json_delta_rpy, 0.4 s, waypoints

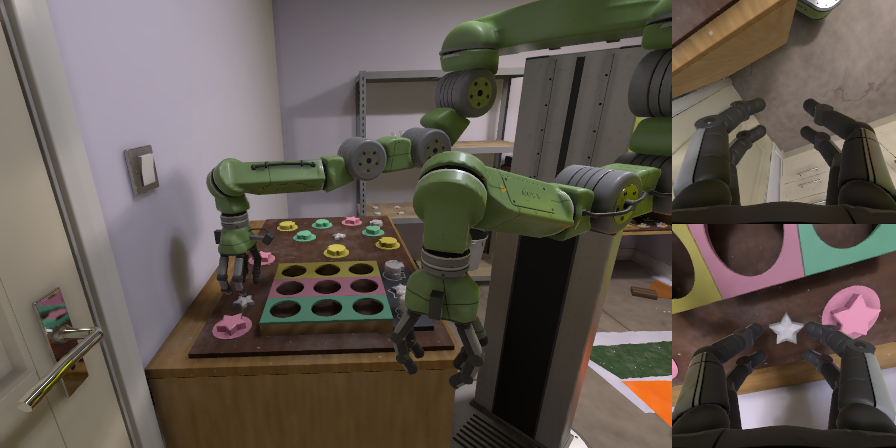R 629 -418 63, 0 0 -100, 80 60 0, 46, tips 18 -31 147, 18 31 147, -18 31 147, -18 -31 147. L 563 67 106, 0 0 -100, -38 93 0, 41, tips 19 29 146, 18 -29 147, -18 -30 147, -18 29 147. Base. Camera 922 277 456, -61 -72 -33, -76 65 -3

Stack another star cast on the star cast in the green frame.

{"right": {"position": {"x": 2.4, "y": 5.3, "z": -35.4}, "rotation": {"roll": -0.4, "pitch": 0.2, "yaw": 0.0}, "thumb": {"thumb_x": 0.0, "thumb_y": 0.4, "thumb_z": -0.2}, "index": {"index_x": 0.0, "index_y": 0.0, "index_z": 0.1}, "middle": {"middle_x": 0.0, "middle_y": 0.2, "middle_z": 0.2}, "ring": {"ring_x": 0.0, "ring_y": -0.3, "ring_z": 0.6}}, "left": {"position": {"x": 0.1, "y": 0.2, "z": -0.1}, "thumb": {"thumb_x": 0.0, "thumb_y": 0.1, "thumb_z": 0.0}, "index": {"index_x": 0.0, "index_y": -0.3, "index_z": 0.1}, "middle": {"middle_x": 0.0, "middle_y": 0.3, "middle_z": 0.0}, "ring": {"ring_x": 0.0, "ring_y": -0.4, "ring_z": -0.1}}}
